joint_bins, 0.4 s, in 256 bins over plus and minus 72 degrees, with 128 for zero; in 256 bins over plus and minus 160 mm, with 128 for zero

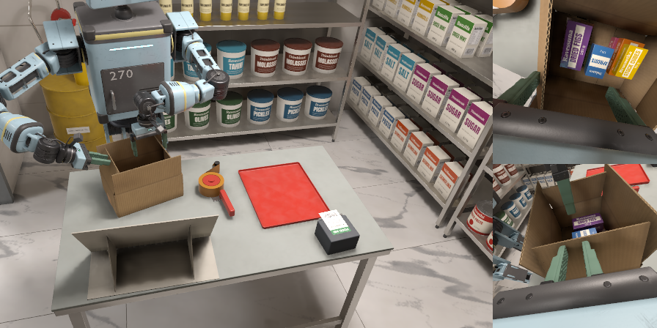R joints 69 63 -80 99 -41 55 90, 405 -201 195, -7 87 -48, 100 9 1, 26. L joints 86 9 -87 95 77 -92 91, 392 -27 192, 0 1 -100, 10 -99 -1, 110. Torso joints 510. Base. Camera 1668 -288 1124, -69 38 -61, 44 90 6

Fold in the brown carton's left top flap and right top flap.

129 120 119 129 109 117 140 59 123 117 124 113 122 133 125 254 128 128 128 128
